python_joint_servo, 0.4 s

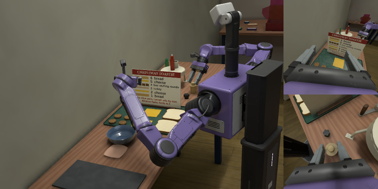R joints 138 83 51 126 109 76 -72, 406 -193 76, 5 67 -74, 100 -8 0, 42. L joints 145 107 71 124 112 69 -55, 429 303 265, 60 -75 -27, -80 -59 -13, 94. Torso joints 608. Base. Camera -663 1327 844, 64 -65 -41, -73 -67 -9
right.servo_j([2.406, 1.440, 0.884, 2.192, 1.909, 1.320, -1.252])
right.gripper.move(0.042)
left.servo_j([2.534, 1.871, 1.233, 2.157, 1.961, 1.210, -0.954])
left.gripper.move(0.094)
torso.move(0.608)
base.move(0.000, 0.000, 0.000)

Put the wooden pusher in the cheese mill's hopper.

right.servo_j([2.404, 1.440, 0.882, 2.195, 1.908, 1.313, -1.249])
right.gripper.move(0.002)
